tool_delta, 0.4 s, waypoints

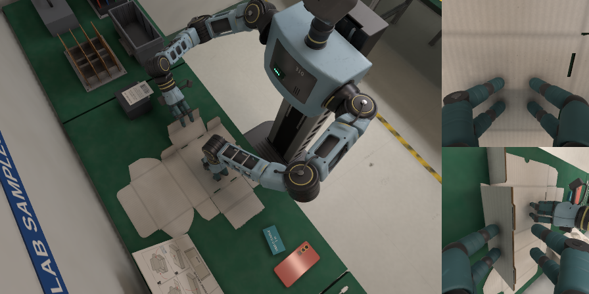R -117 966 542, 38 77 -52, 45 -64 -62, 41, tips 19 -29 131, 19 28 131, -19 28 131, -19 -29 131. L 1 1085 379, 0 100 0, 59 0 -81, 31, tips 18 25 130, 19 -22 130, -19 -22 130, -19 24 130. Base. Camera 1102, 2 91 40, 100 -2 0

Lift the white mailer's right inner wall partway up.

R499529512498500500499t500501500i500500500m500500500r500502500 L501500508500500500507t500501501i500494502m500496501r500502501 B500500500
